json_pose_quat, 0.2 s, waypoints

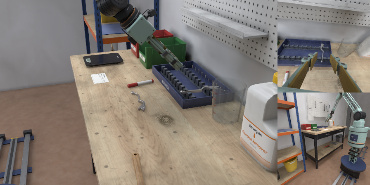R -113 -954 559, 0 -69 -72, -100 -1 0, 60. Base. Camera -1220 -653 970, 89 -12 -43, -15 -99 -2
{"arm": {"position": [-0.113, -0.954, 0.559], "rotation": [0.265, 0.658, -0.653, 0.264], "gripper": 0.060}, "base": [0.000, 0.000, 0.000]}

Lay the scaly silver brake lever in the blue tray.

{"arm": {"position": [-0.111, -0.944, 0.564], "rotation": [0.260, 0.661, -0.654, 0.261]}}
